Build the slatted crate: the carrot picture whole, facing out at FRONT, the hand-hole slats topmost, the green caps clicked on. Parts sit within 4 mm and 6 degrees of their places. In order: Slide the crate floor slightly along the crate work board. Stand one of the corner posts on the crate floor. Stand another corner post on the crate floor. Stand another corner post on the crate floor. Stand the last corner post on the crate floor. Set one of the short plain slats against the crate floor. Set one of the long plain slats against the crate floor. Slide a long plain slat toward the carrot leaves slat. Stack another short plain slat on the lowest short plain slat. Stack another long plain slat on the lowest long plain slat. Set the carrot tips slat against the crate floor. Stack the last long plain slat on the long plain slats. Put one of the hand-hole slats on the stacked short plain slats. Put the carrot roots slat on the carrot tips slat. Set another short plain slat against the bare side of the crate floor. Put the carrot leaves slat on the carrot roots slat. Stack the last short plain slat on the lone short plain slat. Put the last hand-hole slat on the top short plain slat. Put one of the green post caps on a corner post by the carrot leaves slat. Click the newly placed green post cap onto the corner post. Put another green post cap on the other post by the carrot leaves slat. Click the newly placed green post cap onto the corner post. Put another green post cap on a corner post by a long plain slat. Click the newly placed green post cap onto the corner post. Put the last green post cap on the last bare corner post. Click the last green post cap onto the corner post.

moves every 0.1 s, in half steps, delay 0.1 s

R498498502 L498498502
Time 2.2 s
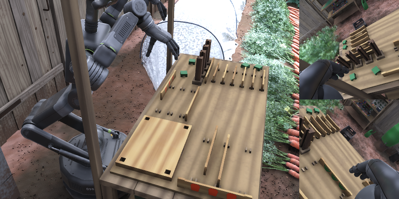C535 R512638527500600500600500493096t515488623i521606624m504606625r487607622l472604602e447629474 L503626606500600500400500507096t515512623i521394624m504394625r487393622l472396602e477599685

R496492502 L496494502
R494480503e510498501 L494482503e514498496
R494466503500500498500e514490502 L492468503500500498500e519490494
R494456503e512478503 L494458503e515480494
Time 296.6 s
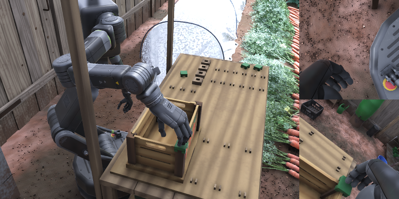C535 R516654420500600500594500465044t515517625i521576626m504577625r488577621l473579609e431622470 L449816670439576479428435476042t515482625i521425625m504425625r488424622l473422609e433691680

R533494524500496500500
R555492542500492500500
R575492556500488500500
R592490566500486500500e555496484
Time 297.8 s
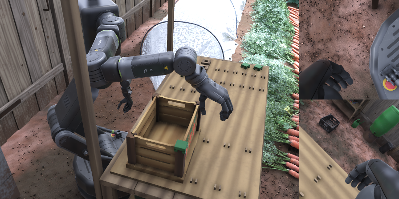C535 R552651445500600500599500484044t515517625i521576626m504577625r488577621l473579609e454619464 L449816670439576479428435476042t515482625i521425625m504425625r488424622l473422609e432691681

hold
B500500501
B500500508
B500500520
B500499535
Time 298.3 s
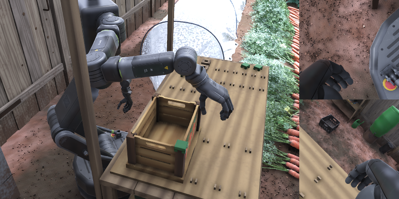C535 R553651446500600500599500485044t515517625i521576626m504577625r488577621l473579609e455619465 L448816670439576478428435476042t515482625i521425625m504425625r488424622l473422609e432691681

B500499548
B500499559
B500499566
B499499571
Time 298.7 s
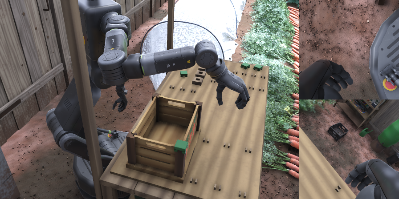C535 R572651463500600500600500498044t515517625i521576626m504577625r488577621l473579609e473619468 L438816671442576470432435466042t515482625i521425625m504425625r488424622l473422609e420691680

B499499574
B500499572
B500499567
B500499560
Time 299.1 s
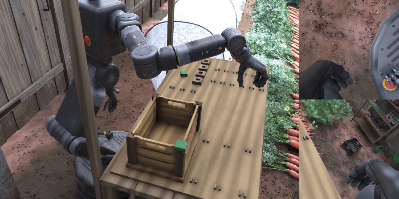C535 R598651496500600500598500520044t515517625i521576626m504577625r488577621l473579609e499619479 L421816669450576458441435452042t515482625i521425625m504425625r488424622l473422609e402691674

B500499550
B500499538
B500500524
hold
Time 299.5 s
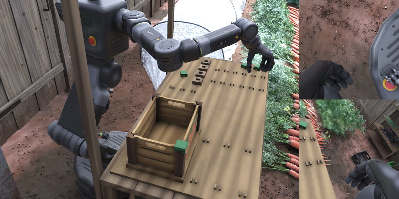C535 R612651522500600500594500535044t515517625i521576626m504577625r488577621l473579609e517619490 L410816666457576451449435443042t515482625i521425625m504425625r488424622l473422609e391691667

hold
hold
hold
hold
